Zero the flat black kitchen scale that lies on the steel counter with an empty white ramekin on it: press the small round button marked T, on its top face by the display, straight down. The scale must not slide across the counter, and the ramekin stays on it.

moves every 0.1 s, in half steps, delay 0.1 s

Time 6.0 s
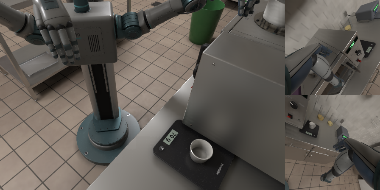C548 R453582363500600500549500413093t515490622i521603619m504605623r487605619l472601598e361563408 L561561387499600500451500587093t515510622i521397619m504395623r487394619l472398598e555585456

hold
Rt507504501i500503499m500501500
Rt534523501i501509496m500510498r500504498
Rt556553489i503523487m500522492r498514493l497504497
Rt552578469i505530479m500531485r497523486l494509493
Rt516587455i504526478m501530482r496529478l491515487
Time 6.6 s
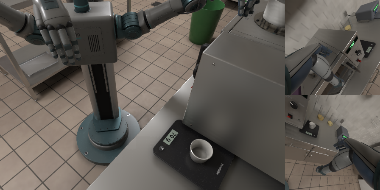C548 R453582363500600500549500413074t571537613i524625608m504626616r486619613l469606596e361563408 L561561387499600500451500587093t515510622i521397619m504395623r487394619l472398598e555585456

Rt489565461m501520485r497520483l492515485
Rt478537478i501503497l495506493
Rt485513494i499495505r499505494l498502498
Rt493495505i493473521m499486511r500494506l499498502
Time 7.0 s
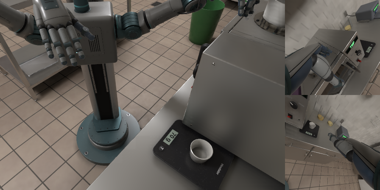C548 R453582363500600500549500413025t560602575i526637596m505646601r483639596l461618584e361563408 L561561387499600500451500587093t515510622i521397619m504395623r487394619l472398598e555585456

Rt492479512i491444527m499434521r501457522l500485511
Rt483464511i493425519m500404500r505411510l509444516
Rt472456501i498441506m502412473r508406478l517423496
Rt473465494i500468498r507438467l516435479
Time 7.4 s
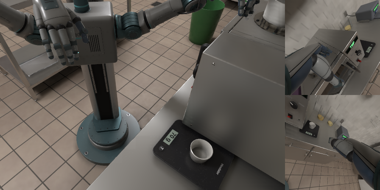C548 R453582363500600500549500413000t546577587i517574623m500566617r484575617l466583602e361563408 L561561387499600500451500587093t515510622i521397619m504395623r487394619l472398598e555585456

Rt481477494m503485481r504477474l514468474
Rt490489497i500496499m500495492r501495492l508492486
Rt497497498r501496492l503496493
R516510490498500499500t498498499l502498495
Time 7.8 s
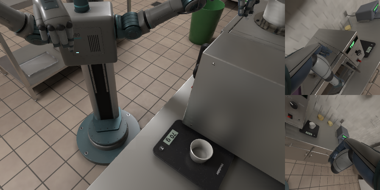C548 R453582363500600500549500413000t523547582i517554621m506537589r491534584l480534576e361563408 L561561387499600500451500587093t515510622i521397619m504395623r487394619l472398598e555585456

R543526473495498496500t499499499i500497499r500498495l500499495
R564540460494496492500
R574548455494496492500t499499499i500497499l500500499
R577552454492496491500
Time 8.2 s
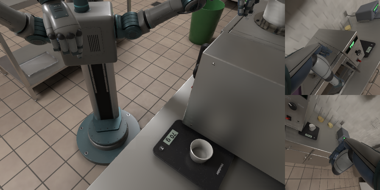C548 R466590355504600496551495414000t522545581i518551619m506536587r491531578l480532571e368564402 L561561387499600500451500587093t515510622i521397619m504395623r487394619l472398598e555585456

R577552454492496491500i500499500
R575552456492496491500
R575552453490496490500
R575556453490496490500
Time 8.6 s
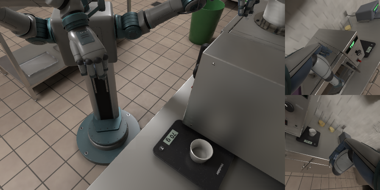C548 R480599347510599492553488416000t522545580i518550619m506536587r491531578l480532571e380569394 L560561387500600500451500587093t515510622i521397619m504395623r487394619l472398598e555585456

R574556455492496491500
R574558455492496491500
R570560456490496490500
R570564456490494490500
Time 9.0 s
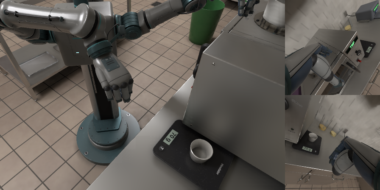C548 R497612337516598487554480418000t522545580i518550619m506536587r491531578l481532571e392576387 L561561387499600500451500587093t515510622i521397619m504395623r487394619l472398598e555585456

R568566458490496490500
R564568460489496491500
R562574463489496491500
R550572468492496491500
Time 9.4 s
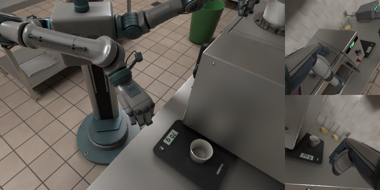C548 R512626328523596482556472422000t522545580i518550619m506536587r491531578l481532571e404586382 L561561387499600500451500587093t515510622i521397619m504395623r487394619l472398598e555585456

R536568475495496493500
R521554484497498495500
R511538493
R504522498
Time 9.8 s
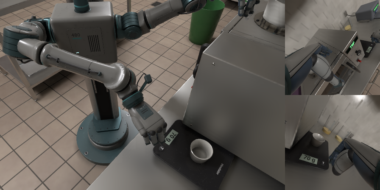C548 R519640323527594479556467424000t522545580i518550619m506536587r491531578l481532571e409593380 L561561386499600500451500587093t515510622i521397619m504395623r487394619l472398598e555585456

R501512498
R501506498
hold
hold
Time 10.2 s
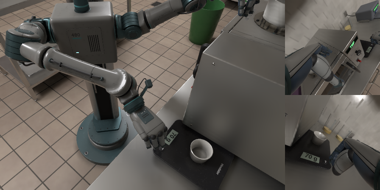C548 R519642323528594479556467424000t522545580i518550619m506536587r491531578l481532571e410594380 L561561387499600500451500587093t515510622i521397619m504395623r487394619l472398598e555585456

hold
R500502500
R500508500
R502512501
R503512503
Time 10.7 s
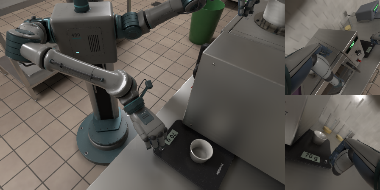C548 R520643323528594479556467424000t522545580i518550619m506536587r491531578l481532571e410595380 L560561387499600500451500587093t515510622i521397619m504395623r487394619l472398598e555585456

R504510501
R503510500
R503512500
R502512501
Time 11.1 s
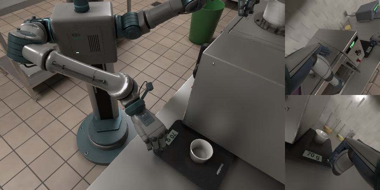C548 R520645324528594479556467424000t522545580i518550619m506536587r491531578l481532571e411596380 L561561387499600500451500587093t515510622i521397619m504395623r487394619l472398598e555585456

R502510501
R503510500
R501512498
R500512500
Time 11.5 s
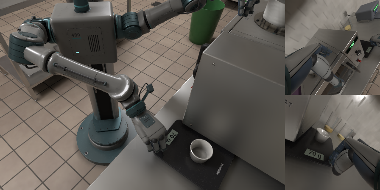C548 R521648324528594479556467424000t522545580i518550619m506536587r491531578l481532571e411597380 L561561387499600500451500587093t515510622i521397619m504395623r487394619l472398598e555585456

R500512500
R500512500
R500500500
hold
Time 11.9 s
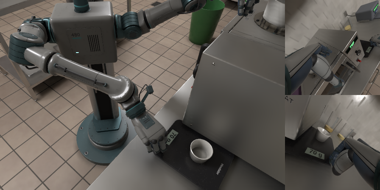C548 R520648324528594479556466424000t522545580i518550619m506536587r491531578l481532571e411597380 L560561387499600500451500587093t515510622i521397619m504395623r487394619l472398598e555585456

R501502498500500500500
Ri500499500
hold
hold
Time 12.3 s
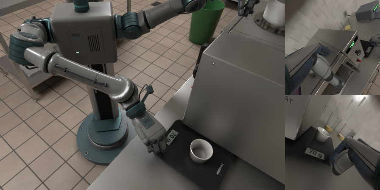C548 R521648324528594479556466425000t522545580i518550619m506536587r491531578l481532571e411597380 L560561387499600500451500587093t515510622i521397619m504395623r487394619l472398598e555585456

R500480500
R499456502
R491426511
R482410522
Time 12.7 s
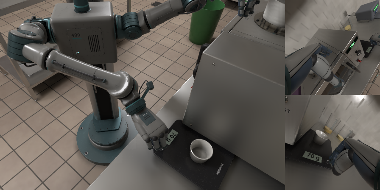C548 R520640324528594479556466424000t522545580i518550619m506536587r491531578l481532571e410593381 L561561386499600500451500587093t515510622i521397619m504395623r487394619l472398598e555585456

R470408540
R461426551
R463446548
R469470537
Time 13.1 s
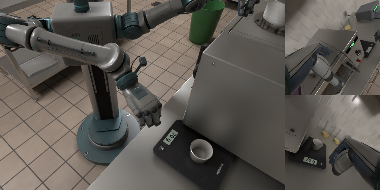C548 R512622335528593478556466425000t522545580i518550619m506536587r491531578l481532571e400581384 L560561387499600500451500587093t515510622i521397619m504395623r487394619l472398598e555585456

R483488520
hold
R502500501
hold
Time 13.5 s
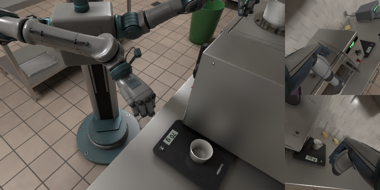C548 R510622336528594479556466425000t522545580i518550619m506536587r491531578l481532571e397579385 L561561387499600500451500587093t515510622i521397619m504395623r487394619l472398598e555585456

Ri500501500
Rt499500506i499508502m500502503r500500501
Rt497490526i498521504m499510518r499504514l499501505
Rt495466540i500539503m498537534r498520534l497512523
Rt494449534i504544498m497557532r496555541l493540534
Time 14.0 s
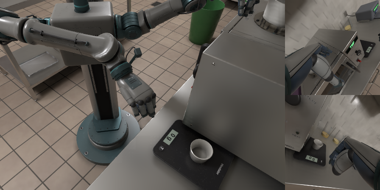C548 R510621337528594479556466425000t520542596i516563622m506541598r491533587l480532574e397579385 L560561387499600500451500587093t515510622i521397619m504395623r487394619l472398598e555585456

Ri504532496m499550518r498569526l492558525
Rt498474502i504517496m500535503r499553508l496551507
Rt500489499m501518499r500523498l498530495
Rt500495499r500508498l500512495
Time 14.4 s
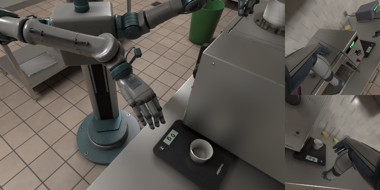C548 R510621337528594479556466425092t515493622i521602619m504599623r488601621l472590604e397579385 L560561387499600500451500587093t515510622i521397619m504395623r487394619l472398598e555585456

Rl499509496
Rm500501500r500503499
hold
hold
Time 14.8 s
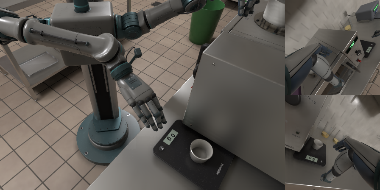C548 R510621337528594479556466425093t515490622i521603619m504605623r488606620l472601599e397579385 L560561387499600500451500587093t515510622i521397619m504395623r487394619l472398598e555585456

hold
hold
hold
hold
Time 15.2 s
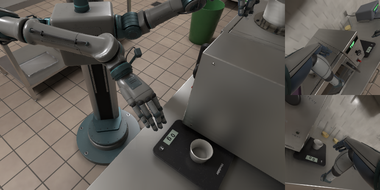C548 R510621337528594479556466425093t515490622i521603619m504605623r488606620l471602598e397579385 L560561387499600500451500587093t515510622i521397619m504395623r487394619l472398598e555585456

hold
hold
hold
hold
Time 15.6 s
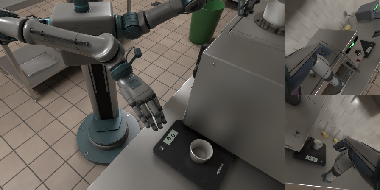C548 R510621337528594479556466425093t515490622i521603619m504605623r488606620l471602598e397579385 L560561387499600500451500587093t515510622i521397619m504395623r487394619l472398598e555585456

done
